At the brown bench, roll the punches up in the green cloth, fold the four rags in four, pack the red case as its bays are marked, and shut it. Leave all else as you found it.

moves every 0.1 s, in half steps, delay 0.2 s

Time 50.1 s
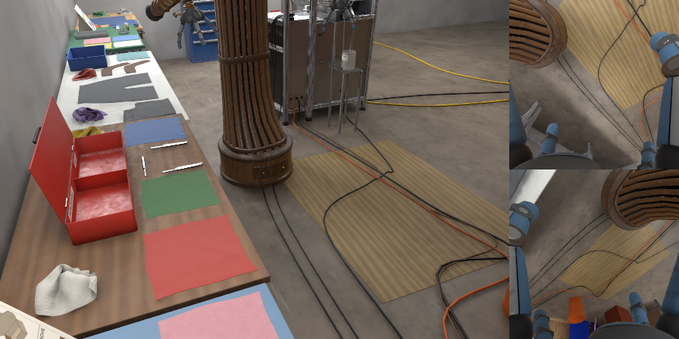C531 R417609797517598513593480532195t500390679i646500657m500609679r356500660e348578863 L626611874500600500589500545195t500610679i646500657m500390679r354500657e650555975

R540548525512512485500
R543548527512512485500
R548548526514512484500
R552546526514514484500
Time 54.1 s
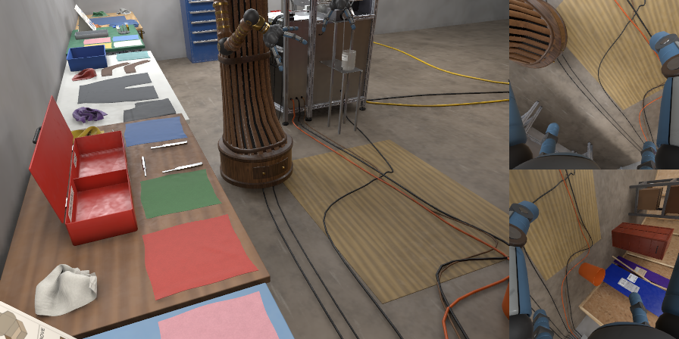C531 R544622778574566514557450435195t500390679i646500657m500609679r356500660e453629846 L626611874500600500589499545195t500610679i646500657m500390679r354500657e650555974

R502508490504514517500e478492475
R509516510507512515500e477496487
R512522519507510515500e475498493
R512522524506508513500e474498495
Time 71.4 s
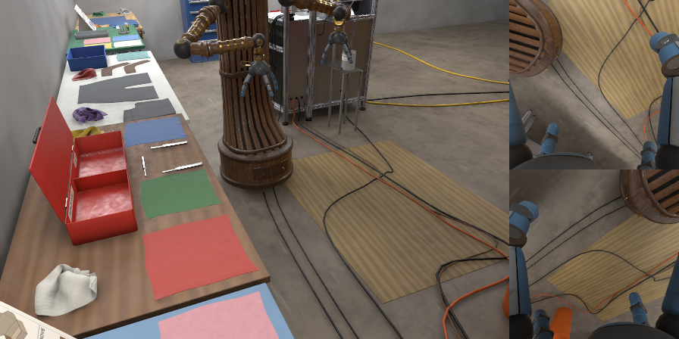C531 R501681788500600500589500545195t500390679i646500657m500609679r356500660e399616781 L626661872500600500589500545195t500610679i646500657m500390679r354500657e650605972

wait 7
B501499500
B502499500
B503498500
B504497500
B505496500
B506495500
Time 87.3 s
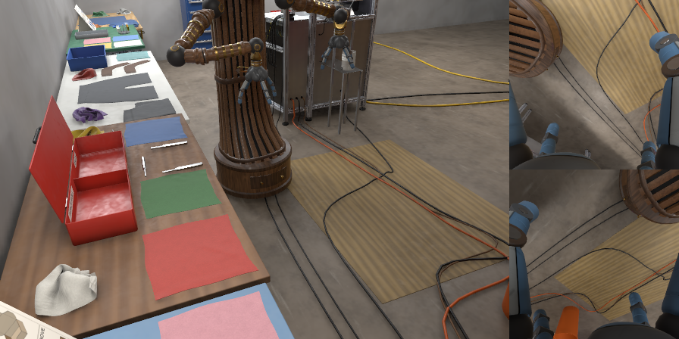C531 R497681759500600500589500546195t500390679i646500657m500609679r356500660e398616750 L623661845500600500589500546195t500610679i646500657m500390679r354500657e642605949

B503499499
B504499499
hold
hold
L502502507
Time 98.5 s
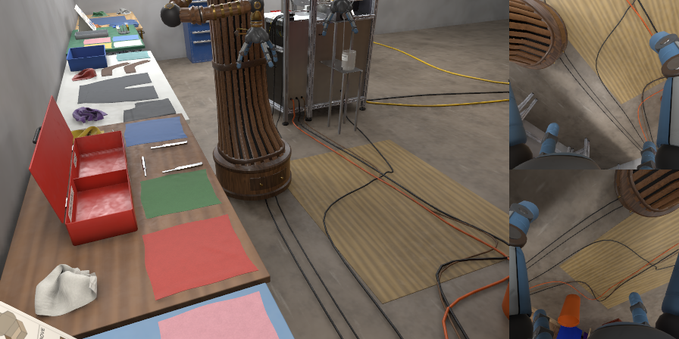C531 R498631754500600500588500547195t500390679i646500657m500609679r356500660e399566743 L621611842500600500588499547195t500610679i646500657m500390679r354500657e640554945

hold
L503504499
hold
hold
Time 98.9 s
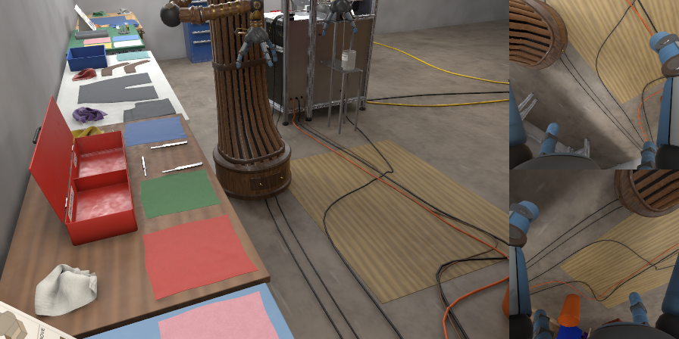C531 R498630755500600499588500547195t500390679i646500657m500609679r356500660e399566743 L621611843500600500588500547195t500610679i646500657m500390679r354500657e640554945

hold
hold
B500500500
hold
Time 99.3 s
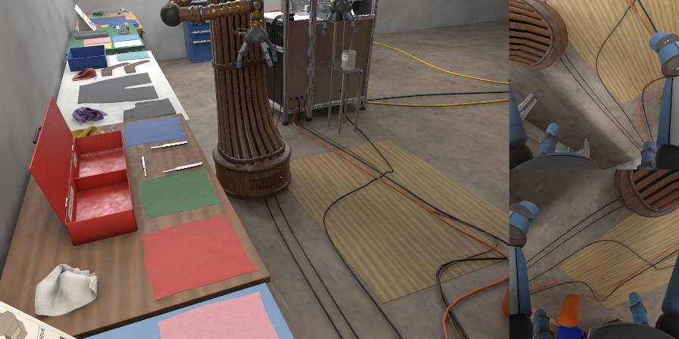C531 R498630755500600500588500547195t500390679i646500657m500609679r356500660e399566743 L621611843500600500588500547195t500610679i646500657m500390679r354500657e640554945

hold
hold
hold
hold
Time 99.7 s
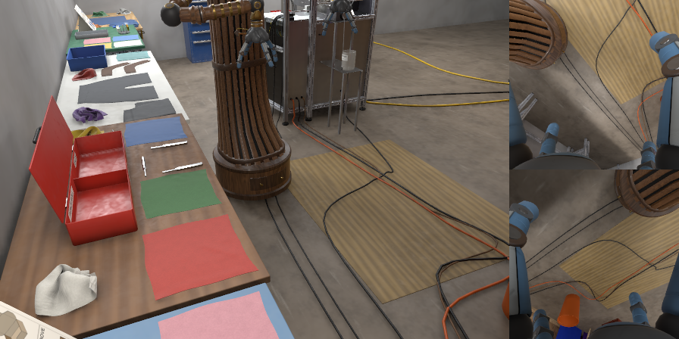C531 R499630754500600500588500547195t500390679i646500657m500609679r356500660e399566743 L621611843500600500588500547195t500610679i646500657m500390679r354500657e640554945

hold
hold
hold
hold
B500500500
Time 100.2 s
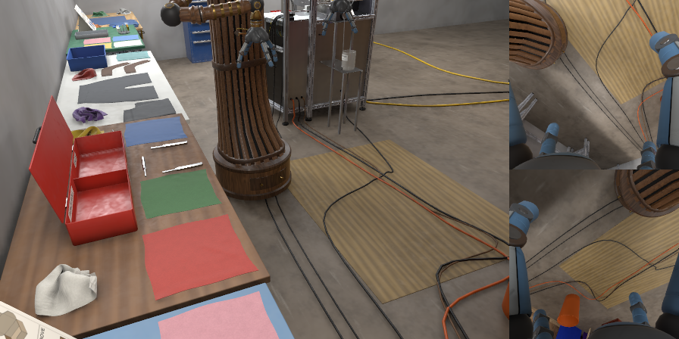C531 R498631755500600500588500547195t500390679i646500657m500609679r356500660e399566743 L621611843500600500588500547195t500610679i646500657m500390679r354500657e640554945

hold
hold
L504504500
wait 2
B500499499
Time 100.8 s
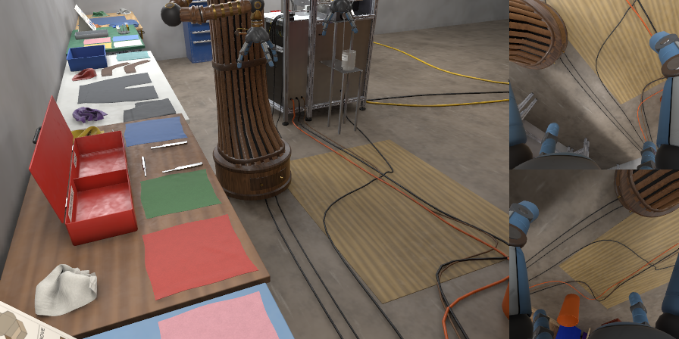C531 R499630755500600500588500548195t500390679i646500657m500609679r356500660e399566743 L621611843500600500588500547195t500610679i646500657m500390679r354500657e640554945

B502497499
B504495499
B505494498
B505493497
B504494497
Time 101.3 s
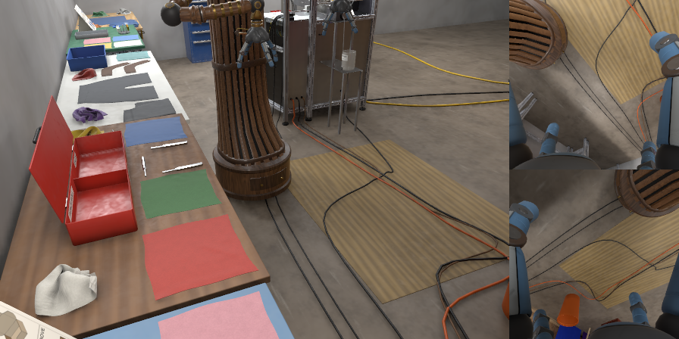C531 R499630754500600499588500548195t500390679i646500657m500609679r356500660e399566742 L621611843500600500588500548195t500610679i646500657m500390679r354500657e640554944

hold
hold
hold
hold
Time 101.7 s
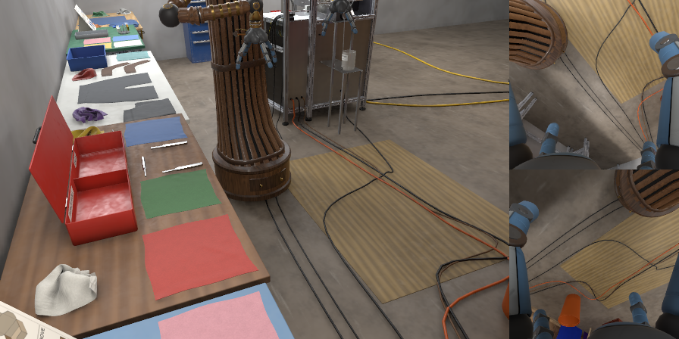C531 R497631751501600500588500547195t500390679i646500657m500609679r356500660e398566740 L620611839501600501588499547195t500610679i646500657m500390679r354500657e640554941

hold
hold
hold
hold
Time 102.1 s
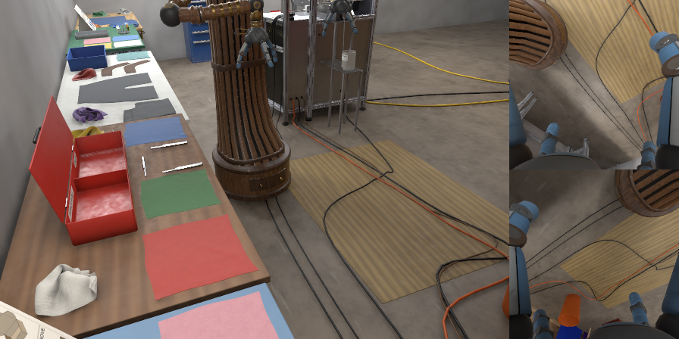C531 R498630752500600499588500548195t500390679i646500657m500609679r356500660e399566739 L621611841500600500588500548195t500610679i646500657m500390679r354500657e639555942

hold
hold
B500500500
hold
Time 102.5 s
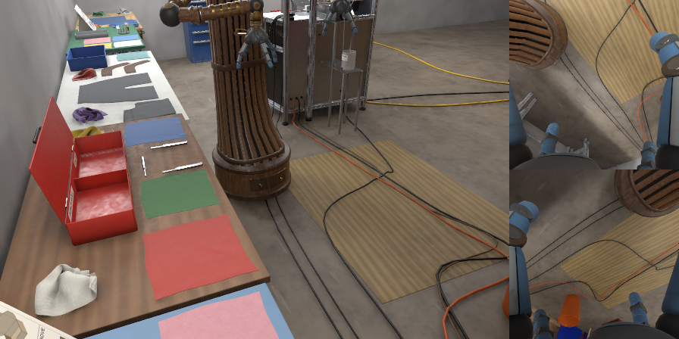C531 R498631751500600500588500548195t500390679i646500657m500609679r356500660e399566740 L620611840500600500588499547195t500610679i646500657m500390679r354500657e640555941

hold
hold
hold
hold
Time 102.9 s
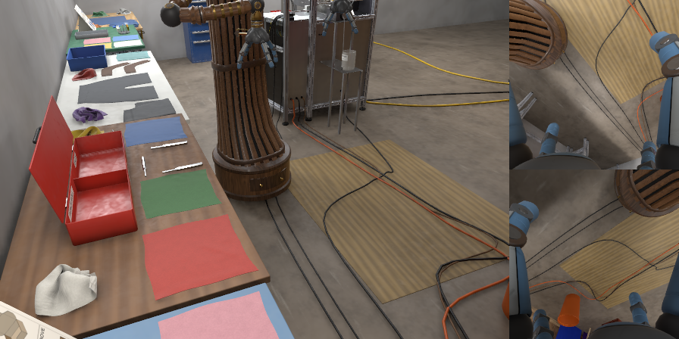C531 R499631752500600500588500548195t500390679i646500657m500609679r356500660e399566740 L621611841500600500588500548195t500610679i646500657m500390679r354500657e640555942

hold
hold
hold
hold
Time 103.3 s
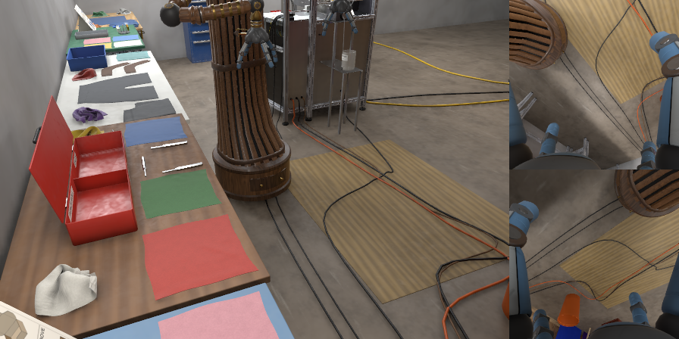C531 R498630752500600500588500548195t500390679i646500657m500609679r356500660e399566740 L621611841500600500588499548195t500610679i646500657m500390679r354500657e640554942

B500500500
hold
hold
hold
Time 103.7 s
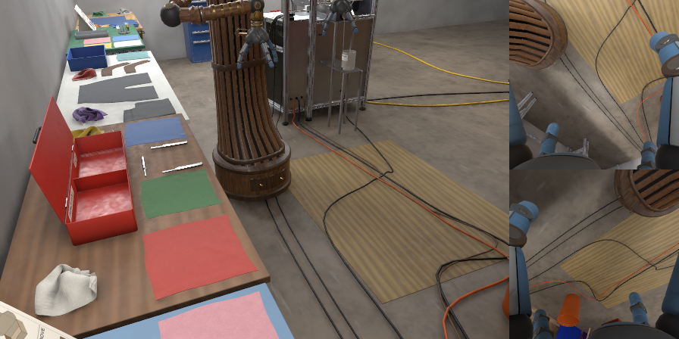C531 R499631752500600500588500548195t500390679i646500657m500609679r356500660e400566739 L621611841500600500588499548195t500610679i646500657m500390679r354500657e640554943

hold
hold
B501498498
L504504500 B503495498
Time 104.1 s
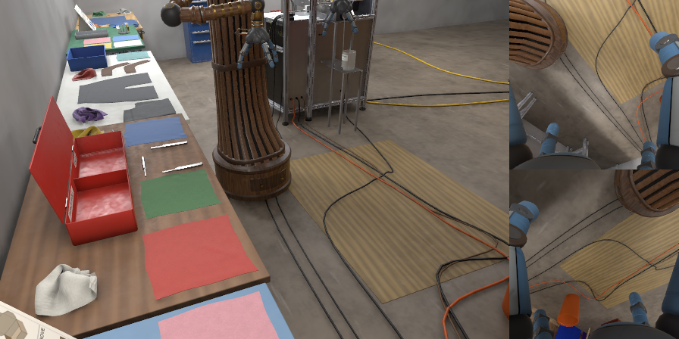C531 R499631752500600500588500548195t500390679i646500657m500609679r356500660e400566740 L621611841500600500588500548195t500610679i646500657m500390679r354500657e640554943

B505493498
B505492497
B504493497
B502495497
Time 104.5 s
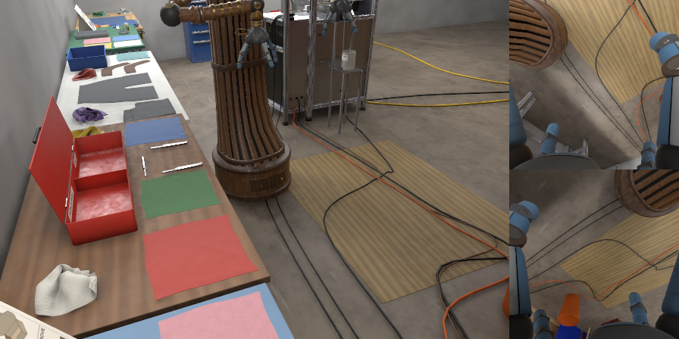C531 R499630750500600499588500548195t500390679i646500657m500609679r356500660e399566738 L620611840500600500588500548195t500610679i646500657m500390679r354500657e639554941

hold
hold
R509500505
hold
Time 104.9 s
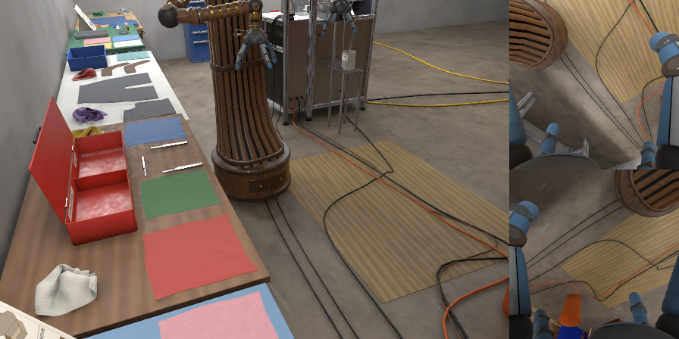C531 R497631747501600500588500548195t500390679i646500657m500609679r356500660e399566736 L619611836501600501588499548195t500610679i646500657m500390679r354500657e639555938

hold
hold
hold
hold
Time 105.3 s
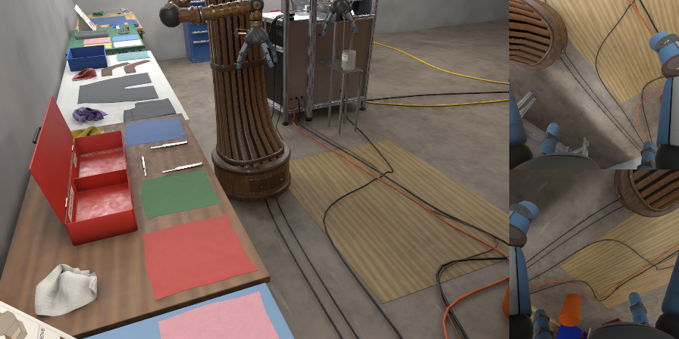C531 R498630749500600499588500548195t500390679i646500657m500609679r356500660e400566736 L620611839500600500588500548195t500610679i646500657m500390679r354500657e638555940

hold
hold
B500500501
L505504504
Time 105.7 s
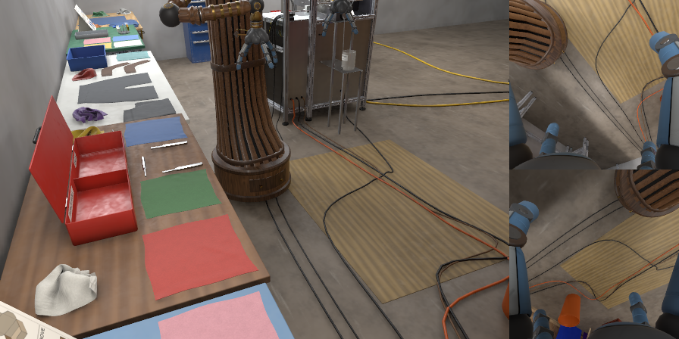C531 R498631748500600500588500548195t500390679i646500657m500609679r356500660e399566736 L620611837500600500588499548195t500610679i646500657m500390679r354500657e639555939

hold
hold
hold
hold
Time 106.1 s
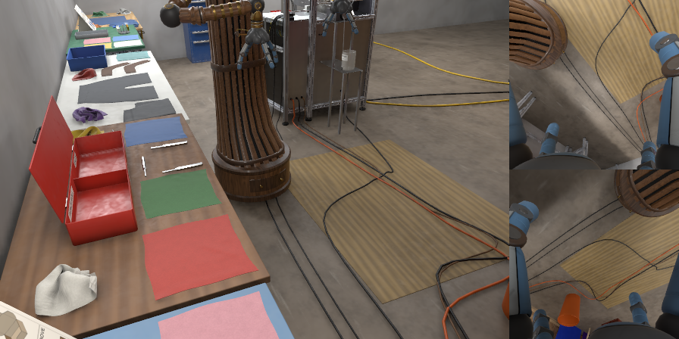C531 R499630749500600500588500548195t500390679i646500657m500609679r356500660e400566736 L621611839500600500588500548195t500610679i646500657m500390679r354500657e639555940

hold
hold
hold
hold
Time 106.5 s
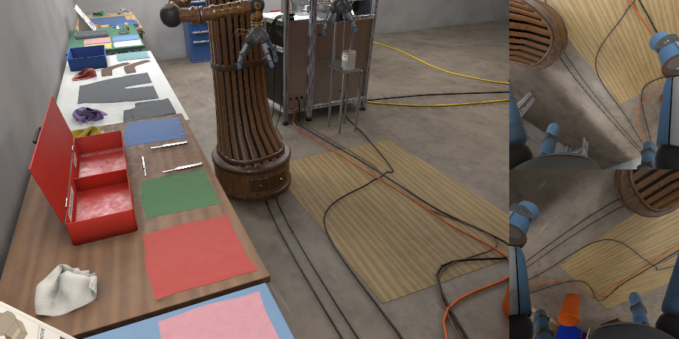C531 R499630749500600500587500548195t500390679i646500657m500609679r356500660e400566736 L621611839500600500587499548195t500610679i646500657m500390679r354500657e639555941

B500500500
R504502501 L504504501
hold
hold
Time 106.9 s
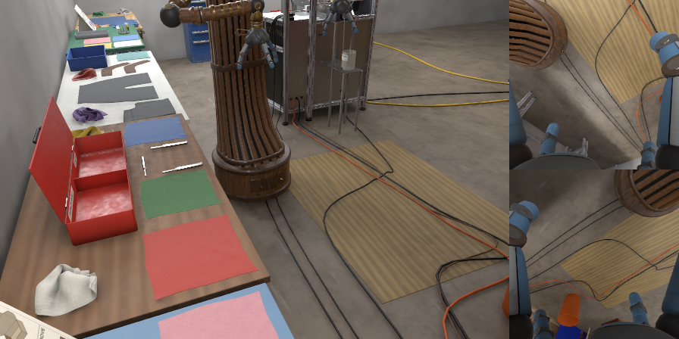C531 R499631749500600500587500549195t500390679i646500657m500609679r356500660e400566736 L621611839500600500587499549195t500610679i646500657m500390679r354500657e639555941

hold
hold
B502497498
B504495498
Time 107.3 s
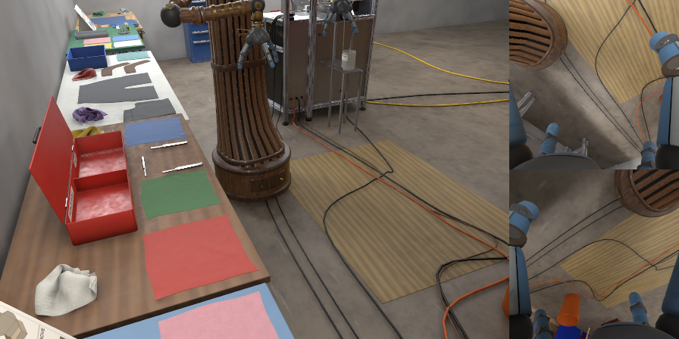C531 R500630749500600500587500549195t500390679i646500657m500609679r356500660e400566736 L621611840500600500587500549195t500610679i646500657m500390679r354500657e638554942

B505493498
B505493498
B505493498
B503494498
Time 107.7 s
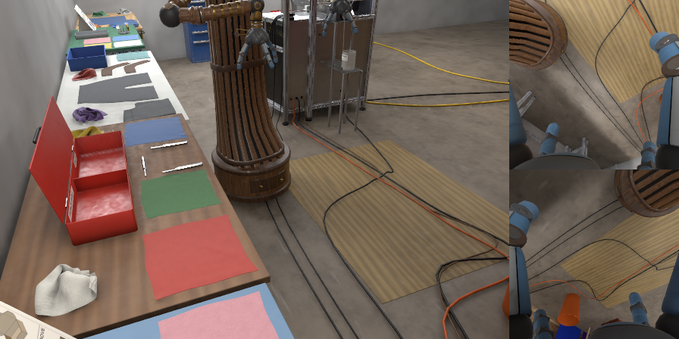C531 R499630747500600499587500549195t500390679i646500657m500609679r356500660e400566734 L620611837500600500587500549195t500610679i646500657m500390679r354500657e638555939

B501496499
hold
hold
hold
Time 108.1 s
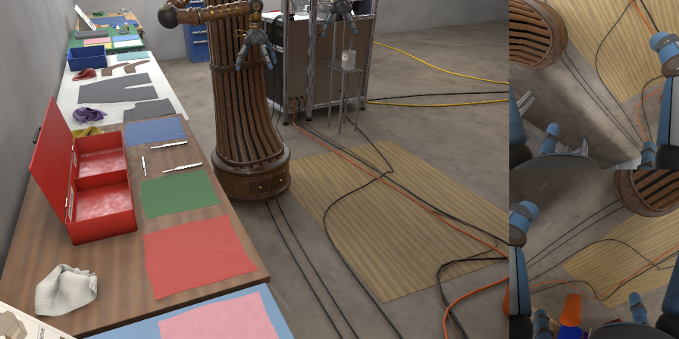C531 R497631743501600500588500548195t500390679i646500657m500609679r356500660e400566731 L619611833501600501588499548195t500610679i646500657m500390679r354500657e638555935

hold
hold
hold
hold
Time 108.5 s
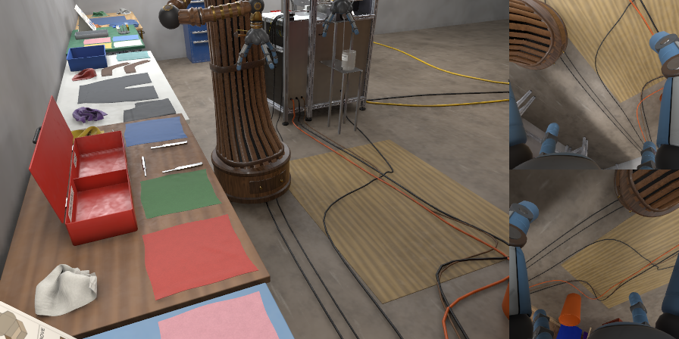C531 R499630745500600500587500548195t500390679i646500657m500609679r356500660e401566731 L620611835500600500587500548195t500610679i646500657m500390679r354500657e637555938

hold
hold
hold
R503504497 L503504497 B500500500
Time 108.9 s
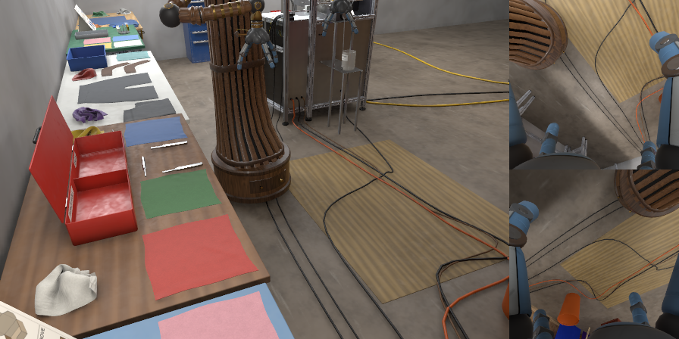C531 R499630746500600499587500549195t500390679i646500657m500609679r356500660e401566731 L620611837500600500587500549195t500610679i646500657m500390679r354500657e637555937

hold
hold
R504498506
hold
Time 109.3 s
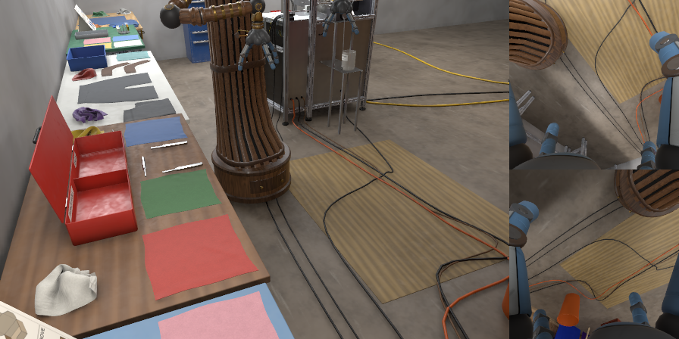C531 R500631745500600500587500549195t500390679i646500657m500609679r356500660e401566731 L621611836500600500587499549195t500610679i646500657m500390679r354500657e638555938

hold
hold
hold
hold
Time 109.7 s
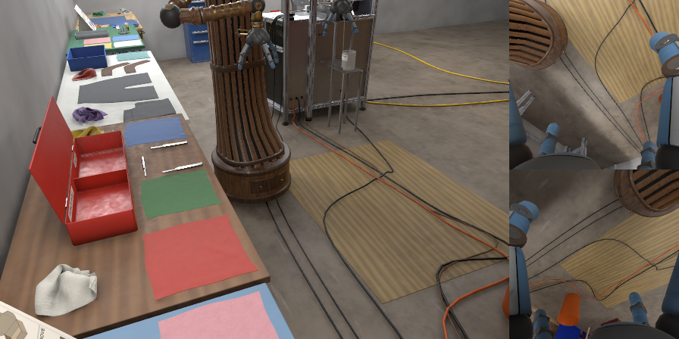C531 R500630746500600500587500549195t500390679i646500657m500609679r356500660e401566731 L621611837500600500587500549195t500610679i646500657m500390679r354500657e637555939

hold
R504502500 L504504500 B500500500
hold
hold
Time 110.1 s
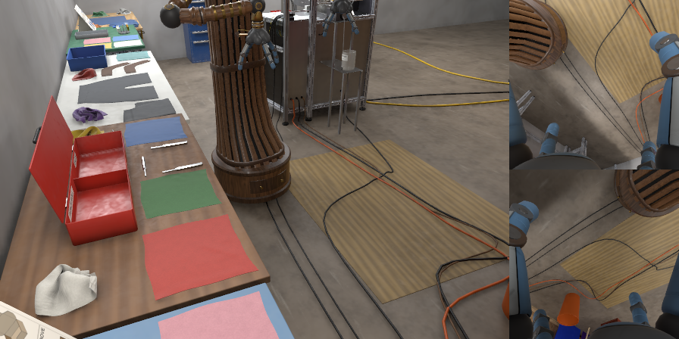C531 R500630745500600500587500549195t500390679i646500657m500609679r356500660e401566731 L621611837500600500587500549195t500610679i646500657m500390679r354500657e637555939

R502502501
hold
B500499503
B500499517
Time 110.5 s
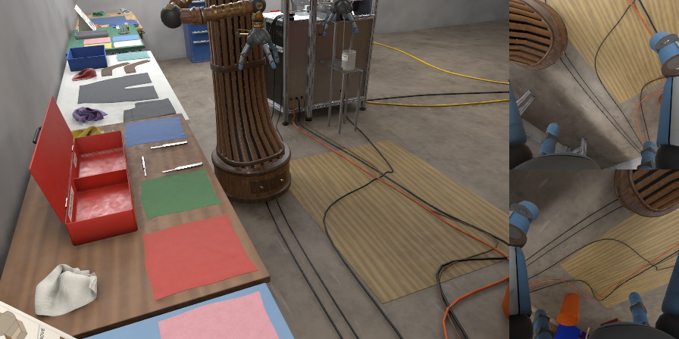C531 R500630746500600500587500549195t500390679i646500657m500609679r356500660e402566731 L621611837500600500587500549195t500610679i646500657m500390679r354500657e637554939

B499499535
B499499552
B499498559
B498498558
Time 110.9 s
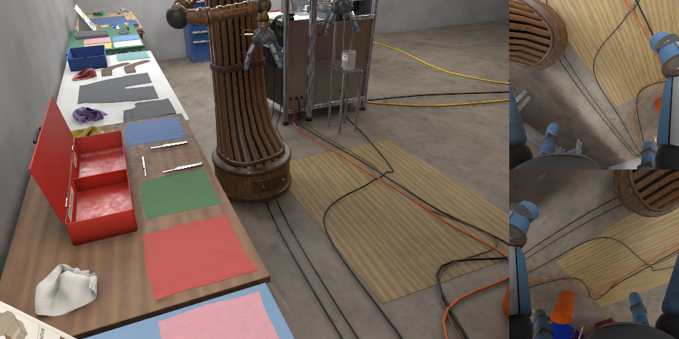C531 R510631747500600500583500555195t500390679i646500657m500609679r356500660e409566728 L625611846500600501583499555195t500610679i646500657m500390679r354500657e634554947

B498499551
B498500537
B500501517
hold
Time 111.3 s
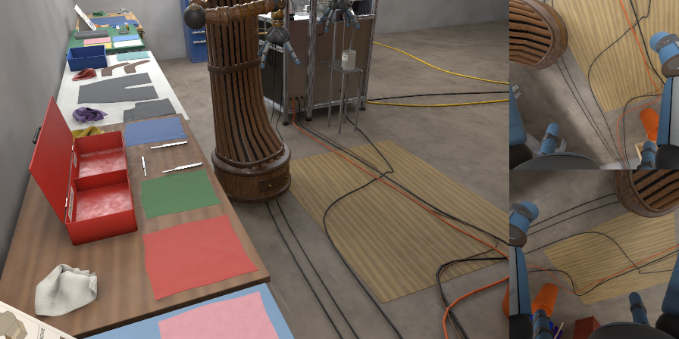C531 R527630753501600500574500568195t500390679i646500657m500609679r356500660e432566717 L624610869501600500574499568195t500610679i646500657m500390679r354500657e620554970

hold
hold
hold
hold
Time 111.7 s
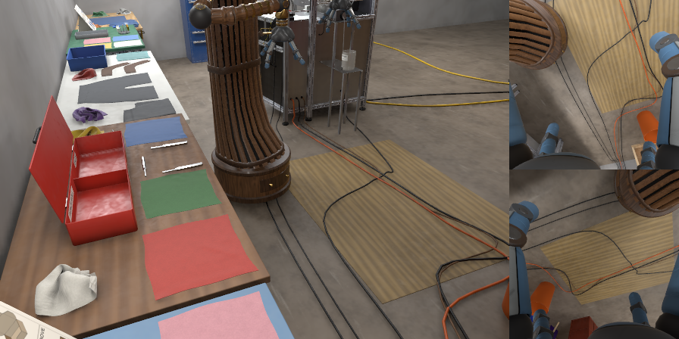C531 R531630754500600500573500569195t500390679i646500657m500609679r356500660e438566716 L626611871500600500573500569195t500610679i646500657m500390679r354500657e617555974

hold
hold
hold
hold
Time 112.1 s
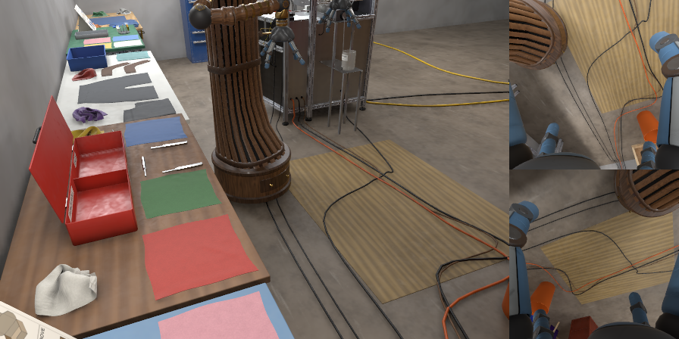C531 R530630754500600500573500569195t500390679i646500657m500609679r356500660e438566716 L626611871500600500573500569195t500610679i646500657m500390679r354500657e617554974

R504502500 L502544511497506501500e490476520
L500582523494514504500e468486539
R504502501 L497596531492516505500e450514541
L497594531490516505500e448522536
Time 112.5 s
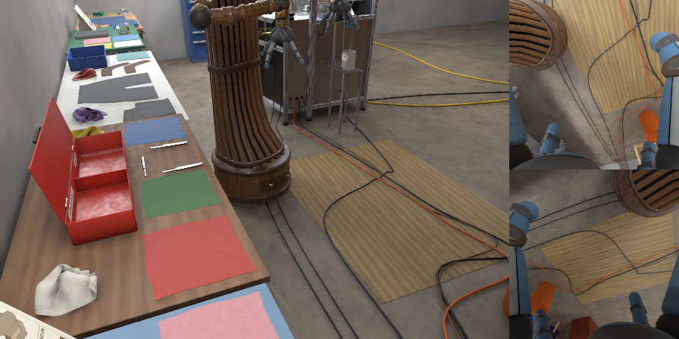C531 R530630754500600500573500569195t500390679i646500657m500609679r356500660e438566716 L626617873500600500575501566195t500610679i646500657m500390679r354500657e617553976

L498594529490516503500e469486531
L497594526492516504500e499446519
L498594527492516504500e515426510
L499594525492514504500e520432503
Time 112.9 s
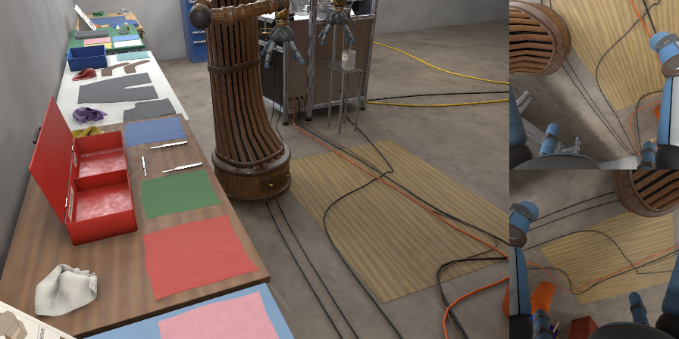C531 R530630754501600500573500569195t500390679i646500657m500609679r356500660e438566716 L624635878496600494582507557195t500610679i646500657m500390679r354500657e608554984

L498594527492514504500e502474505
L498592529492516504500e482510513
L497594531492516505500e492508505
L499594532492516504500e507500494
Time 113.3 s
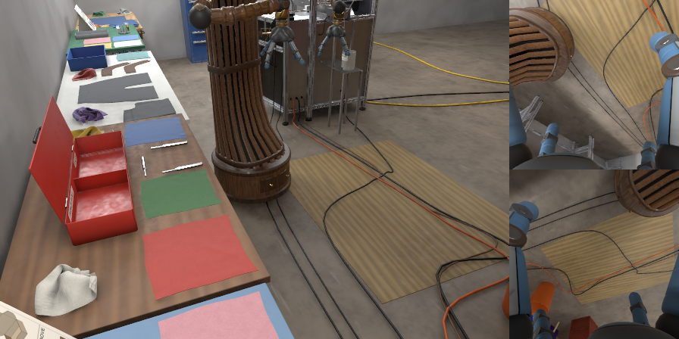C531 R530630754500600500573500569195t500390679i646500657m500609679r356500660e438566716 L623657885492599488588512545195t500610679i646500657m500390679r354500657e611543984

L500594530492516504500
L498594527492514504500
L497594526492514504500
L498594529494516504500
